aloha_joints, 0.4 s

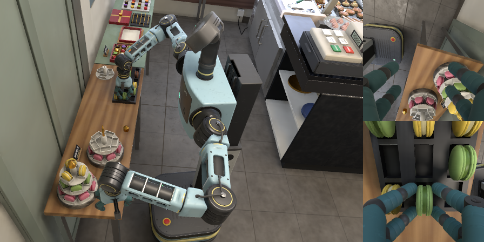R joints 47 87 -74 119 -105 67 45, 351 -374 35, 0 0 -100, -98 18 0, 17, tips 19 -15 131, 19 18 132, -19 17 131, -19 -16 131. L joints 108 86 -99 109 -76 92 30, 411 373 241, 2 -20 -98, 99 11 0, 63, tips 19 40 131, 19 -40 131, -19 -40 131, -19 40 131. Torso joints 692. Base. Camera 378 896 1203, -19 -66 -73, -98 16 11
[1.889, 1.503, -1.725, 1.895, -1.319, 1.613, 0.526, 0.57, 0.019, 0.040, 0.131, 0.019, -0.040, 0.131, -0.019, -0.040, 0.131, -0.019, 0.040, 0.131, 0.822, 1.527, -1.293, 2.078, -1.840, 1.176, 0.777, 0.16, 0.019, -0.015, 0.131, 0.019, 0.018, 0.132, -0.019, 0.017, 0.131, -0.019, -0.016, 0.131, 0.692, 0.000, 0.000, 0.000]

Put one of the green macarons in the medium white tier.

[1.889, 1.503, -1.725, 1.895, -1.319, 1.613, 0.526, 0.57, 0.019, 0.040, 0.131, 0.019, -0.040, 0.131, -0.019, -0.040, 0.131, -0.019, 0.040, 0.131, 0.883, 1.536, -1.224, 2.139, -1.779, 1.294, 0.805, 0.02, 0.019, -0.012, 0.130, 0.019, 0.012, 0.130, -0.019, 0.012, 0.130, -0.019, -0.012, 0.130, 0.692, 0.000, 0.000, 0.000]
